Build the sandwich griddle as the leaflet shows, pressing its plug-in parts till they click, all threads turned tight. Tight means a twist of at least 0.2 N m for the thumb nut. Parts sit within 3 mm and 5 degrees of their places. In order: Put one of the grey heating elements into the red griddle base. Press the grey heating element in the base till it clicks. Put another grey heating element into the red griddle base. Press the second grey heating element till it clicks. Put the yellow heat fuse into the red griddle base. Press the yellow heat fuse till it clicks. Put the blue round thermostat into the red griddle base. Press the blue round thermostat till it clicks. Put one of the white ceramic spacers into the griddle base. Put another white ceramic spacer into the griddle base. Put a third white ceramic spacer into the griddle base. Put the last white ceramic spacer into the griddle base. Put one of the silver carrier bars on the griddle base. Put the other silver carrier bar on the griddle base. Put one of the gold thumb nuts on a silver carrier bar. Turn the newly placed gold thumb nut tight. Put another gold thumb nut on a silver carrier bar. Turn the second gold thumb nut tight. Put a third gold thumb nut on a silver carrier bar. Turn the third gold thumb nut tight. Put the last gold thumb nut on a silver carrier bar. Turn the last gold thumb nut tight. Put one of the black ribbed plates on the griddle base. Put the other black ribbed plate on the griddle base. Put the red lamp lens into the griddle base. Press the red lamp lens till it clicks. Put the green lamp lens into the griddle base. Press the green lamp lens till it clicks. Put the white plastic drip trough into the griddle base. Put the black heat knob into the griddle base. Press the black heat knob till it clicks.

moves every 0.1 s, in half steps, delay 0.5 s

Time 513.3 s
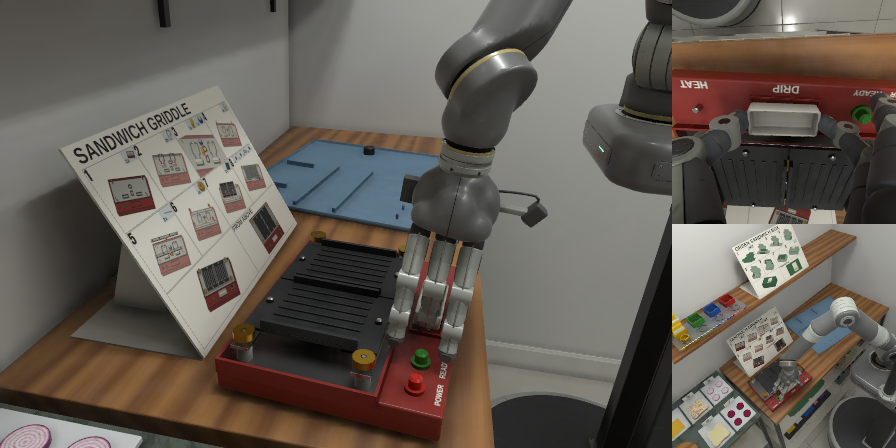C525 R535591395492600504471502404075t500450676i530599675m500547678r470595676e594447427

hold
R500502500497500497500
R498504501494500492500
R497504505492500490500
R497504503490500489500
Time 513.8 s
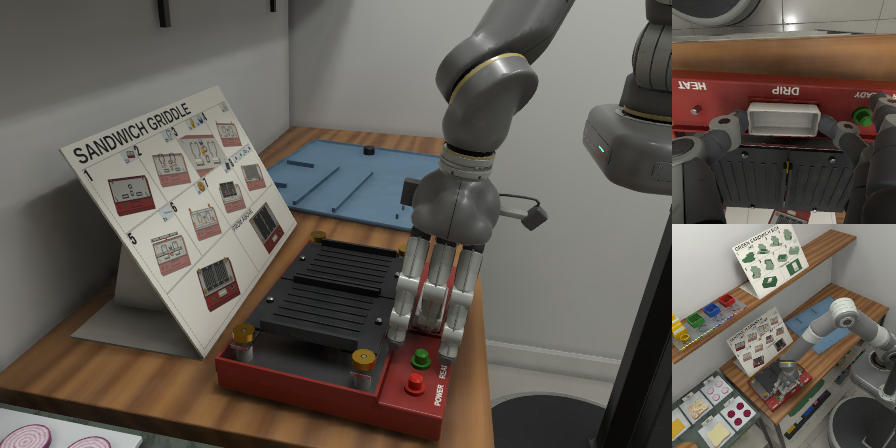C525 R535592395492600505471502404075t500450676i530599675m500547678r470595676e594447427

hold
R499502502
hold
hold
hold
